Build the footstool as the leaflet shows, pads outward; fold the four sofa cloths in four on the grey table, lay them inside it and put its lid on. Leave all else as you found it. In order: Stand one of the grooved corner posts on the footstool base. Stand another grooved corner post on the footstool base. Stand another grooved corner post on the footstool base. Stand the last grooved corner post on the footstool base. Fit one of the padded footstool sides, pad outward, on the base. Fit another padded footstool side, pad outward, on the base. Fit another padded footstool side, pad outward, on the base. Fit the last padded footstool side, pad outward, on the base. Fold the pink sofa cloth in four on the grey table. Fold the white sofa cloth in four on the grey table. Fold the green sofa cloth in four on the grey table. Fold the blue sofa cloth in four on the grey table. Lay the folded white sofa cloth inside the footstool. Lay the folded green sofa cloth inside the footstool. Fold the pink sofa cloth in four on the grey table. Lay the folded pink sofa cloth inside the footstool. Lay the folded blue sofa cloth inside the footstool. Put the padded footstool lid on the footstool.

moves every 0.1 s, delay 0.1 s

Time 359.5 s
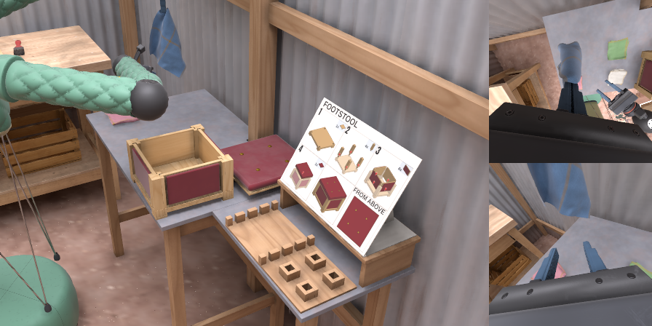C532 R400709766521545587597502476048e426662601 L415659806500600500504500400001e297631847

R490497525510494496500e500527517 L499499499500506500500
R491496520508495497503 L499499499500502500500
R494496514506497498500
R495498509504498499500
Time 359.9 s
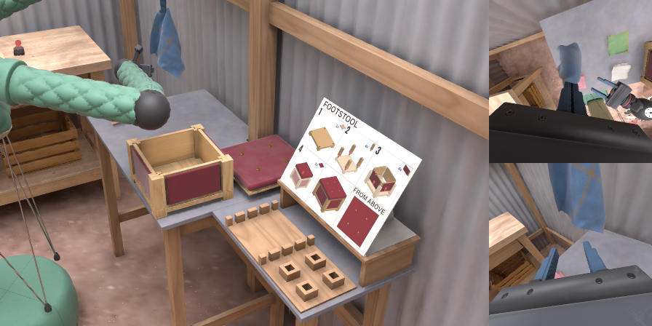C532 R397708776516534593599500483051e426671606 L415659806500600500498500400001e298632846

R497498504503499499500
R499498501
hold
hold
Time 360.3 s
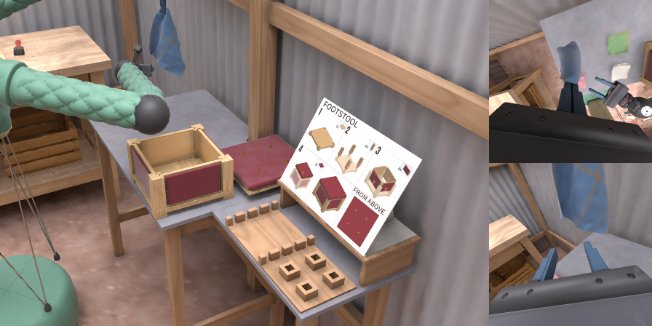C532 R396708777515531594599500484051e426674606 L415659806500600500499500400001e298632846

hold
hold
hold
hold
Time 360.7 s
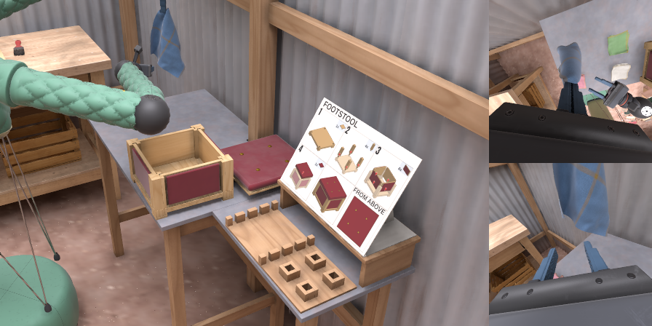C532 R396708777515531594599500484051e426674606 L415659806500600500499500400001e298632846

R499499499 L499498498
hold
hold
hold
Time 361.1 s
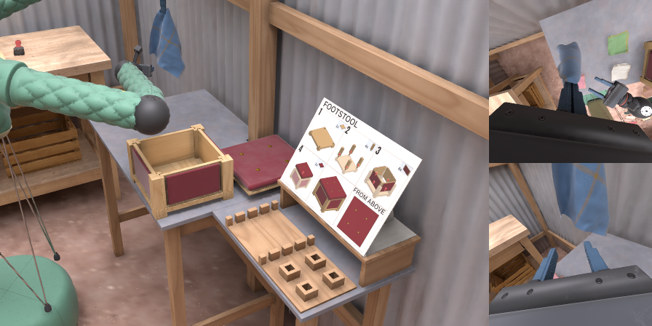C532 R396708777515531594599500484051e425674606 L415659806500600500499500400001e298632846

hold
hold
hold
hold
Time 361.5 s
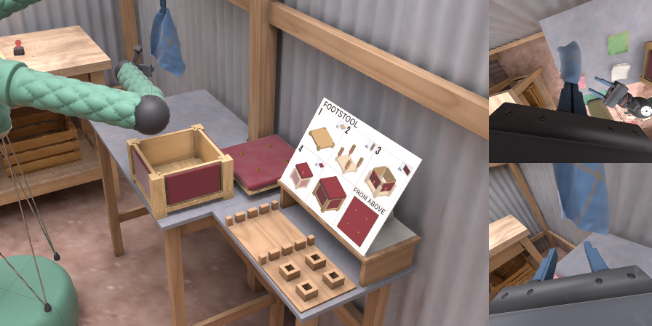C532 R396708777515531594599500484051e425674606 L415659806500600500499500400001e298632846

hold
hold
hold
hold
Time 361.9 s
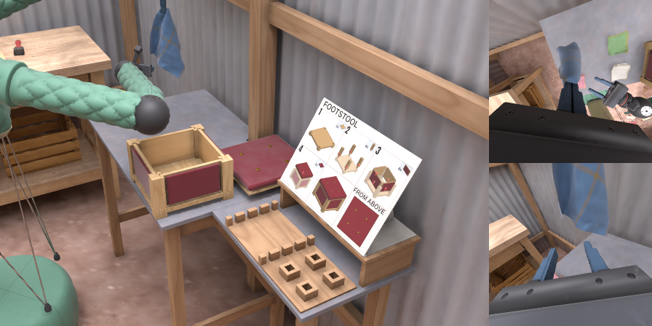C532 R396708777515531594599500484051e425674606 L415659806500600500499500400001e298632846

hold
hold
hold
hold
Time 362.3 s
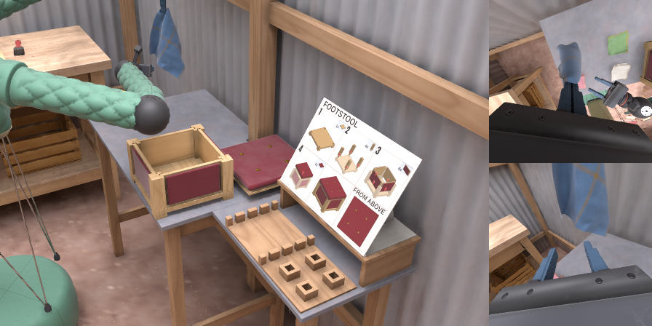C532 R396708777515531594599500484051e425674606 L415659806500600500499500400001e298632846

hold
hold
hold
hold
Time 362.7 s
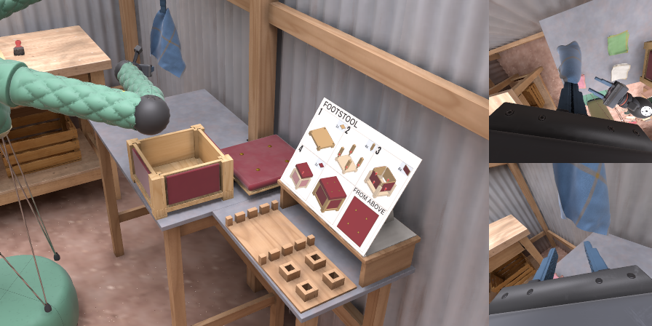C532 R396708777515531594599500484051e425674606 L415659806500600500499500400001e298632846

hold
hold
hold
hold
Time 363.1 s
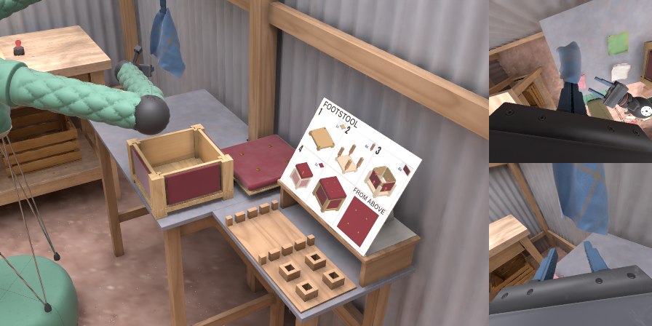C532 R396708777515531594599500484051e425674606 L415659806500600500499500400001e298632846

hold
hold
hold
hold
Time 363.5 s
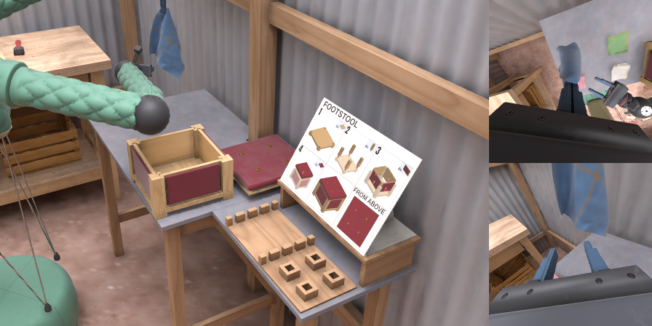C532 R396708777515531594599500484051e425674606 L415659806500600500499500400001e298632846

hold
hold
hold
hold
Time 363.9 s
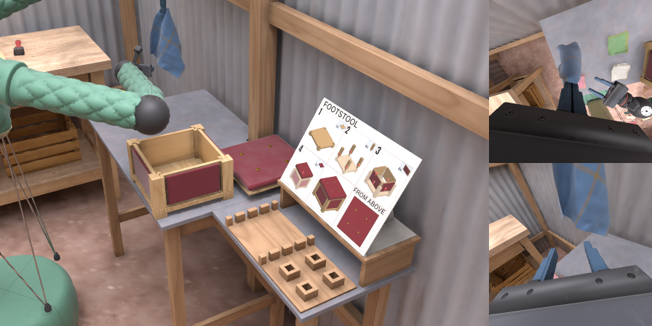C532 R396708777515531594599500484051e425674606 L415659806500600500499500400001e298632846

hold
hold
hold
hold
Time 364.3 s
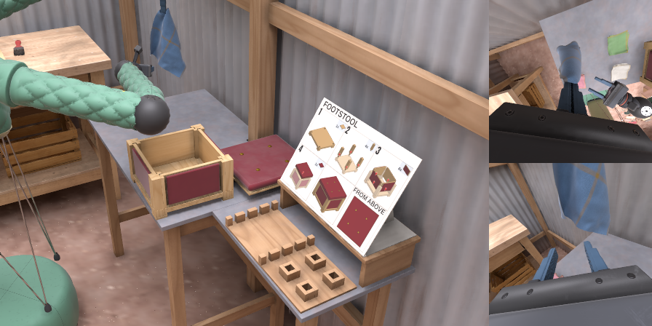C532 R396708777515531594599500484051e425674606 L415659806500600500499500400001e298632846

hold
hold
hold
hold
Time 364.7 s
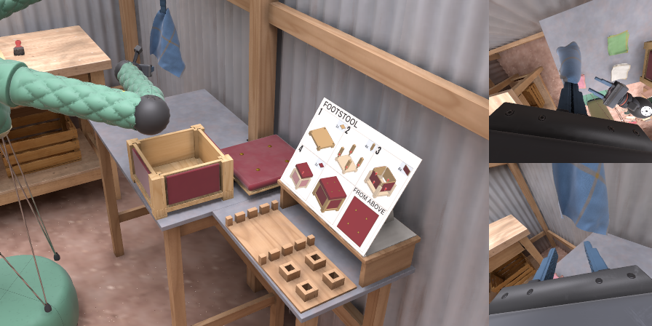C532 R396708777515531594599500484051e425674606 L415659806500600500499500400001e298632846

hold
hold
hold
hold
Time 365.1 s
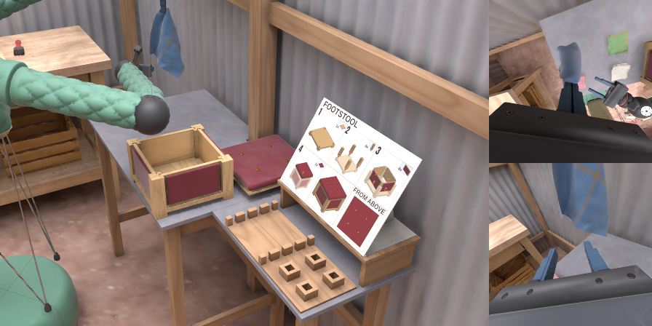C532 R396708777515531594599500484051e425674606 L415659806500600500499500400001e298632846

hold
hold
R500497502500499500497
R500494505501497500500
R501491510501496500500
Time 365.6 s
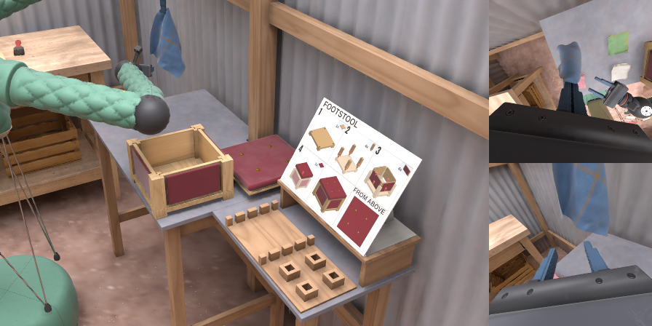C532 R396708778514531594599500485048e426673607 L415659806500600500499500400001e298632846

R502488514502495500490
R502486518503493500500
R503485520503492500495
R503483522503492500500
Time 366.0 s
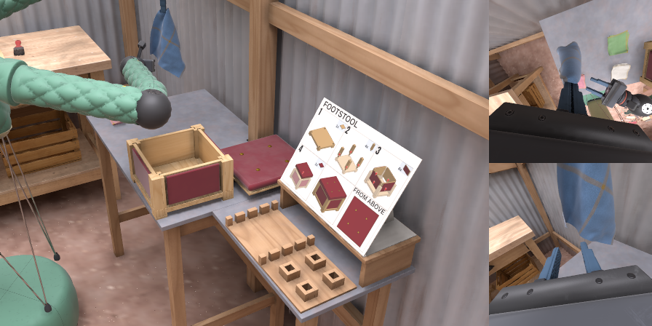C532 R398703784506528596600500494033e427669612 L415659806500600500499500400001e298632846

R503485523503492500500
R501492524502494500500
R500497524501497500497
R499501522
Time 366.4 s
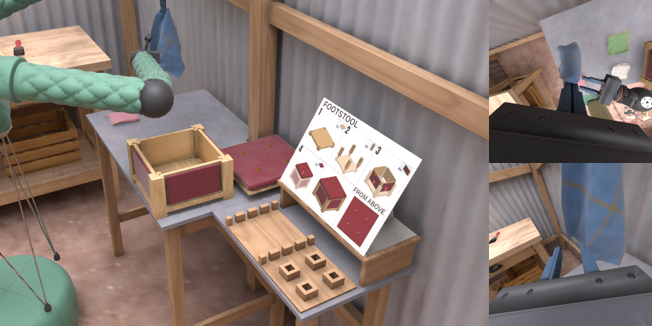C532 R399699795496525597600501503030e428666621 L415659806500600500499500400001e298632846

R498502518e499505524
R498502513e499503520
R498500508e499502515
R500499503e499503510
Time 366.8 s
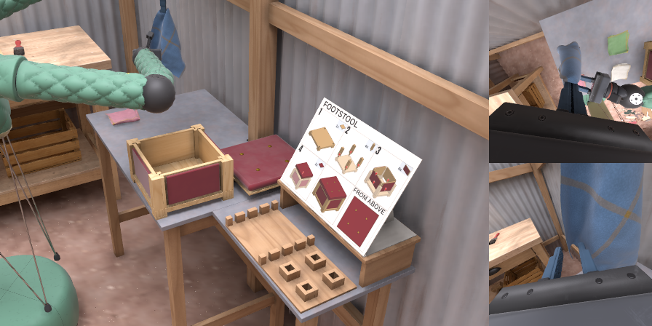C532 R399701803496525597600501504030e428666628 L415659806500600500499500400001e298632846

Re499503507
hold
R499498499501500499470 L499498498
R499499499
